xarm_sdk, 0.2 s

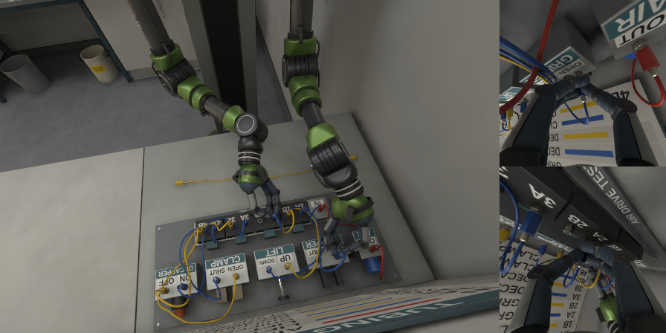R 618 36 77, 71 27 -65, -60 71 -37, 0, tips 0 -7 142, 12 4 144, -12 12 146. L 747 191 89, 66 -23 -72, 56 79 26, 0, tips 0 6 142, 12 1 143, -12 -14 147. Base. Camera 813 -20 707, -48 4 -87, 17 98 -5
right.set_servo_cartesian([618.5, 36.3, 77.2, -150.4, 41.9, -118.8])
right.set_gripper_position(0)
right.move_thumb(0.0, -7.3, 142.3)
right.move_index(11.5, 4.2, 143.8)
right.move_middle(-11.5, 12.4, 145.6)
left.set_servo_cartesian([747.0, 191.2, 88.6, 159.9, 40.1, 131.2])
left.set_gripper_position(0)
left.move_thumb(0.0, 5.8, 142.0)
left.move_index(11.5, 1.1, 142.6)
left.move_middle(-11.5, -14.4, 146.7)
base.move(0.0, 0.0, 0.0)

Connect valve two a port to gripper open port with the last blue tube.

right.set_servo_cartesian([621.1, 36.9, 82.1, -154.5, 38.6, -122.5])
right.set_gripper_position(107)
right.move_thumb(0.0, -17.0, 145.5)
right.move_index(11.5, 15.7, 146.4)
right.move_middle(-11.5, 15.9, 146.7)
left.set_servo_cartesian([748.4, 190.0, 94.5, 161.5, 37.2, 132.0])
left.set_gripper_position(10)
left.move_thumb(0.0, 8.6, 142.0)
left.move_index(11.5, -1.4, 141.6)
left.move_middle(-11.5, -18.4, 146.7)
base.move(0.1, 0.0, 0.0)
